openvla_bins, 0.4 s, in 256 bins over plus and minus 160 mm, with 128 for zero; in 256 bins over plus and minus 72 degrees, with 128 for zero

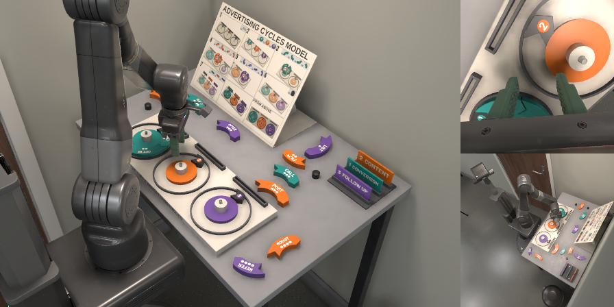R -146 -22 1443, -1 73 68, -19 67 -72, 46. Base. Camera 1040, 0 -73 -68

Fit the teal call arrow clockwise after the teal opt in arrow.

214 137 117 128 147 145 106 128 128 128
